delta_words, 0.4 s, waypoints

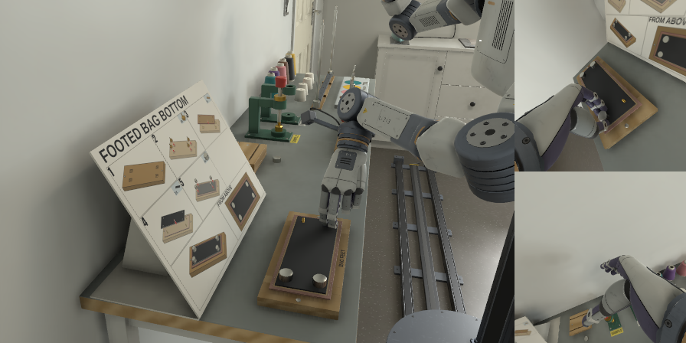R 119 56 1393, -53 57 -62, -71 11 70, 96, tips 15 -12 123, 21 106 124, 4 106 125, -13 107 122, -28 104 102. L 155 470 778, 0 100 0, 38 0 92, 14, tips 15 -32 125, 24 -62 126, 6 -62 126, -10 -42 57, -22 -42 52. Base. Camera 515, 1 43 90, 100 -2 0

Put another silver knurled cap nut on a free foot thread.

R right 0 tipaway 0 L away 1 cw 3 close 14t500490498i499505499m500504498r500500500l501501500 B500500500
